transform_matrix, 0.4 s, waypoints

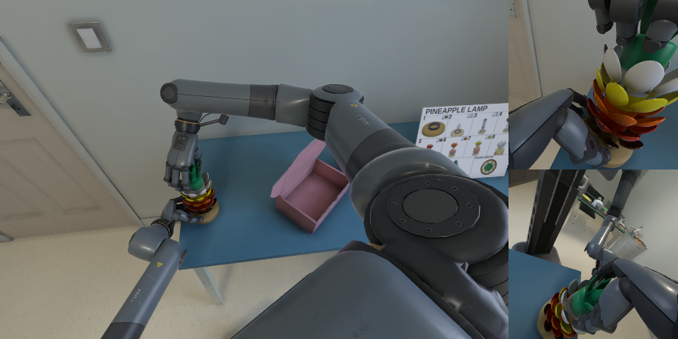R 556 -135 190, 2 2 -100, -60 80 0, 61, tips 16 8 124, 27 85 125, 6 85 125, -16 85 121. L 557 -105 28, -1 -72 -69, -100 -4 5, 43, tips 18 -5 123, 27 -84 125, 6 -44 73, -13 -41 65. Base. Head -35 50. Camera 109 -43 720, 53 -37 -76, -57 -82 0
right matrix: -0.799 -0.601 0.021 0.556 -0.601 0.799 0.015 -0.135 -0.026 0.000 -1.000 0.190; gripper: 0.061; thumb: 0.016 0.008 0.124; index: 0.027 0.085 0.125; middle: 0.006 0.085 0.125; ring: -0.016 0.085 0.121
left matrix: 0.068 -0.998 -0.007 0.557 -0.694 -0.042 -0.719 -0.105 0.717 0.054 -0.695 0.028; gripper: 0.043; thumb: 0.018 -0.005 0.123; index: 0.027 -0.084 0.125; middle: 0.006 -0.044 0.073; ring: -0.013 -0.041 0.065
base: 0.000 0.000 0.000
head: -0.612 0.874

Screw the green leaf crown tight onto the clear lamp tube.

right matrix: -0.692 -0.721 0.015 0.558 -0.721 0.693 0.008 -0.136 -0.016 -0.005 -1.000 0.186; thumb: 0.017 0.008 0.124; middle: 0.006 0.086 0.125
left matrix: 0.097 -0.995 -0.031 0.555 -0.711 -0.047 -0.702 -0.103 0.696 0.090 -0.712 0.010; gripper: 0.042; thumb: 0.017 -0.006 0.123; index: 0.027 -0.083 0.125
head: -0.609 0.874
